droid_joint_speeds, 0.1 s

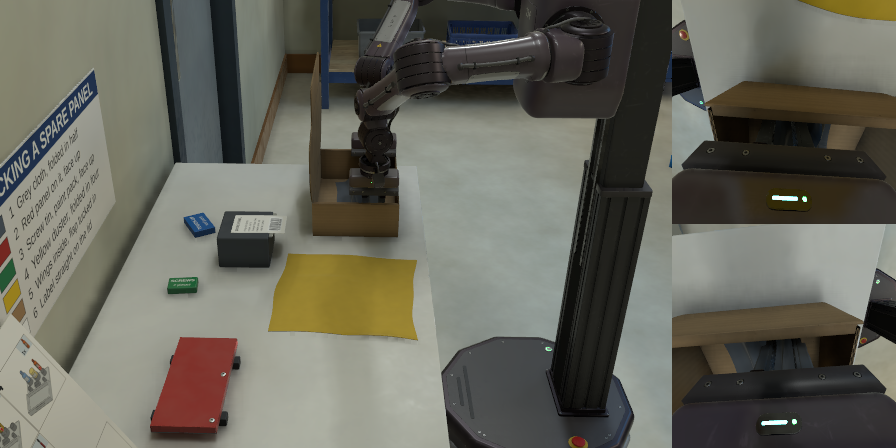R joints 91 31 -125 97 -56 -4 65, 448 -155 824, 0 -1 -100, -100 0 0, 22. L joints 89 14 -122 89 -57 -1 75, 449 53 823, 0 0 -100, 100 0 0, 22. Torso joints 777. Base. Camera 472 1636 1714, 3 -87 -50, -100 -4 0

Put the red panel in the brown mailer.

[0.35, 0.19, 0.16, 0.36, -0.33, 0.15, 0.14, 0.80, 0.32, 0.13, 0.16, 0.31, -0.24, 0.16, 0.15, 0.80, 0.015, 0.000, 0.000, 0.00]
